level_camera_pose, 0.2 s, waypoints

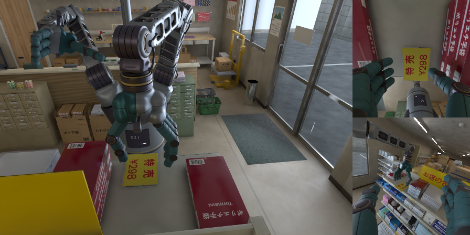R -413 228 853, 60 14 -79, -74 -26 -62, 202, tips 0 -119 232, 37 116 235, 0 116 235, -37 116 235. L -104 466 547, 1 100 0, -100 1 -7, 114, tips 0 72 232, 37 -71 235, 0 -71 235, -37 -71 235. Camera 534, 0 52 86, 100 1 0
R397557463560514421426474438202t500500500i500500500m500500500r500500500 L474617387501600500400501493114t500500500i500500500m500500500r500500500

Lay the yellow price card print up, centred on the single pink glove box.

R397557463560514421426474439202 L474617387501600500400501493118t500503500
